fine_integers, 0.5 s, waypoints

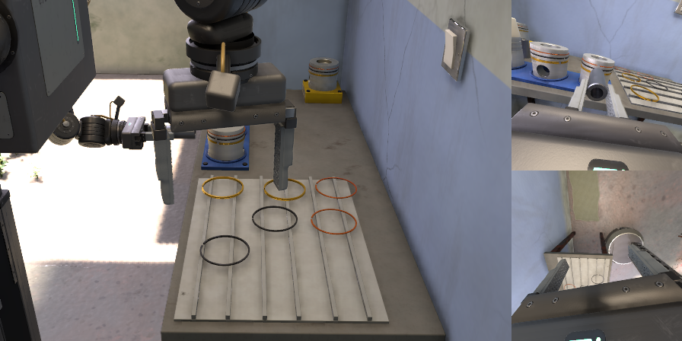R 417 -402 409, 0 0 -100, -97 -26 0, 110. L 228 467 69, 100 1 1, 1 -100 0, 33. Base. Camera 441 -913 700, 1 88 -47, 100 0 2
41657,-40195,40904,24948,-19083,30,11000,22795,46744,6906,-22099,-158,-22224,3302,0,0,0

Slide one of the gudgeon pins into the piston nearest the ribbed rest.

41735,-40214,40861,24945,-19079,17,11000,24451,46741,3013,-21925,-16,-22467,1806,-15,1,-1
